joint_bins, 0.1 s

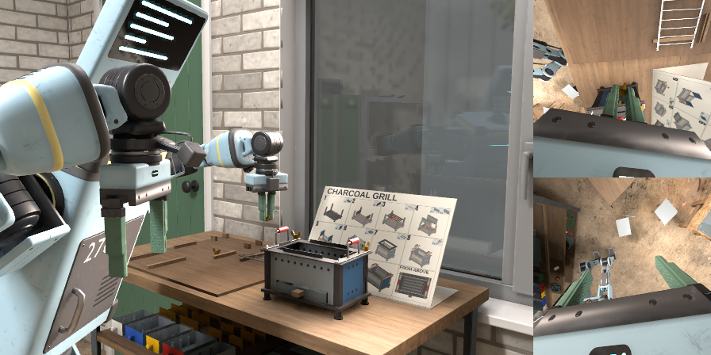R joints 148 75 -94 128 -64 108 -124, 330 -340 305, 1 0 -100, 0 -100 0, 110. L joints 112 98 -77 119 96 -102 -28, 320 503 202, -1 0 -100, 76 65 -1, 13. Torso joints 446. Base. Camera 631 -975 482, -20 97 -11, 98 21 0

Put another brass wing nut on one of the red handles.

128 128 128 128 128 128 128 255 128 114 131 124 128 125 136 0 128 128 128 128
